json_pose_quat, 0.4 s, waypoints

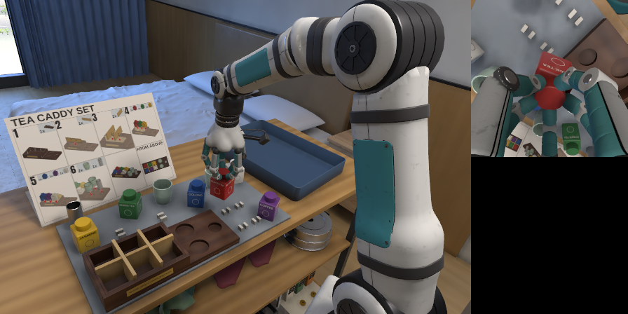R 525 -219 167, 3 -4 -100, 45 89 -2, 28, tips 0 -21 146, 20 -6 146, 13 19 146, -13 18 146, -21 -6 145. Camera 89 378 651, 48 -72 -51, -80 -59 8
{"arm": {"position": [0.525, -0.219, 0.167], "rotation": [0.019, 0.232, 0.972, -0.016], "gripper": 0.028, "thumb": [0.000, -0.021, 0.146], "index": [0.020, -0.006, 0.146], "middle": [0.013, 0.019, 0.146], "ring": [-0.013, 0.018, 0.146], "little": [-0.021, -0.006, 0.145]}}

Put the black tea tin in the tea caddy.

{"arm": {"position": [0.559, -0.057, 0.167], "rotation": [0.016, 0.318, 0.948, -0.015], "gripper": 0.013, "thumb": [0.000, 0.009, 0.125], "index": [-0.018, 0.006, 0.114], "middle": [-0.010, -0.015, 0.114], "ring": [0.011, -0.015, 0.113], "little": [0.016, 0.006, 0.115]}}
